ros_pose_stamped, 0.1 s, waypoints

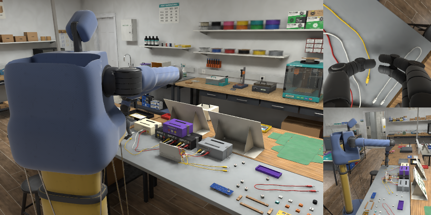R 690 49 54, 1 16 -99, 9 98 16, 5, tips 0 -15 157, 15 13 159, -15 13 159. Base. Camera -1071 -641 890, 93 19 -30, 20 -98 -1
pose: {position: {x: 0.6900, y: 0.0490, z: 0.0538}, orientation: {x: 0.048, y: 0.996, z: 0.079, w: 0.002}}
gripper: {position: 0.0049}
thumb: {thumb_x: 0.0000, thumb_y: -0.0146, thumb_z: 0.1573}
index: {index_x: 0.0152, index_y: 0.0125, index_z: 0.1590}
middle: {middle_x: -0.0152, middle_y: 0.0132, middle_z: 0.1590}
base: {forward: 0.0000, left: 0.0000, turn_left: 0.000}

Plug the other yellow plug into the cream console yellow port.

pose: {position: {x: 0.7005, y: 0.0439, z: 0.0497}, orientation: {x: 0.122, y: 0.992, z: 0.014, w: 0.004}}
gripper: {position: 0.0173}
thumb: {thumb_x: 0.0000, thumb_y: -0.0207, thumb_z: 0.1590}
index: {index_x: 0.0152, index_y: 0.0188, index_z: 0.1604}
middle: {middle_x: -0.0152, middle_y: 0.0191, middle_z: 0.1602}
